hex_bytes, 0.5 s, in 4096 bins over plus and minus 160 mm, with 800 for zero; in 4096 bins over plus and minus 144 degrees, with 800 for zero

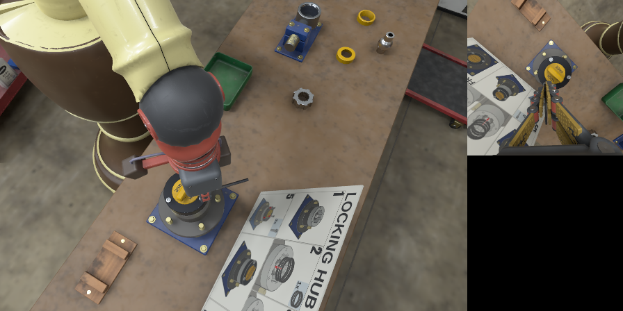R -49 541 168, 0 100 -1, -31 1 95, 4. Camera 726, 1 91 40, 100 -1 0

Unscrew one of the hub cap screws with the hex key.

8308448008048004A4FFF
